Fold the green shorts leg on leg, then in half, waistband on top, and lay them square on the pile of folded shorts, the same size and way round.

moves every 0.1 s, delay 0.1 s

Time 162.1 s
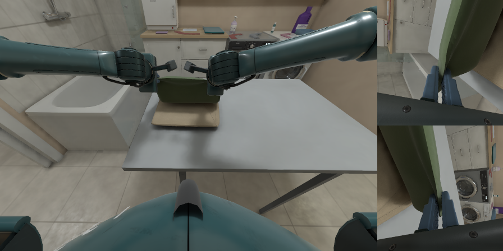C544 R526559372502553585501415553008e591504300 L472559374502553585499585447007e404514295 E500545

R500510494501500500500 L499511494501500500500e499502500
R500510493 L500511494
R500510492 L500510493
R501510492 L500510492
R500510491 L500510491
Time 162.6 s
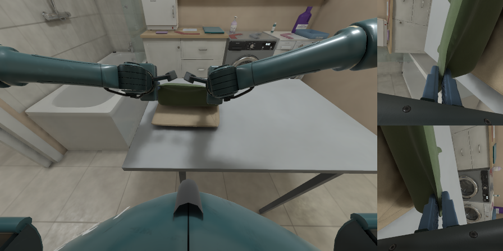C544 R526564369502553585501415553008e591507302 L471564371503553585499585447007e403516295 E500545

R500510491501500500500 L500510491501500500500
R500510491e498502502 L499511491
R500510491e497501502 L499511491
R500510491 L500510491
R500511491 L500510492501500500500
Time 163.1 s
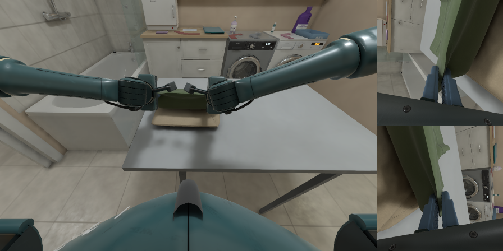C544 R526570364502552586501414552008e591508303 L471570366503552585499585448007e402519295 E500545

R500511492501501500500 L500511492
R500511492 L499511492
R500510492501500500500 L499511492501500500500
R500510491 L500510492
R500510492501500500500 L500510492
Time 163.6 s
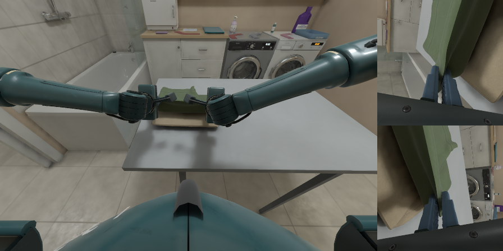C544 R526576360503551586501414551008e590511304 L471576361503551586499586449007e401523296 E500545

R500510493 L500510493
R500509493 L500509494501500501500
R501508494 L500508494
R501507495 L500508494
R500507495 L500507496
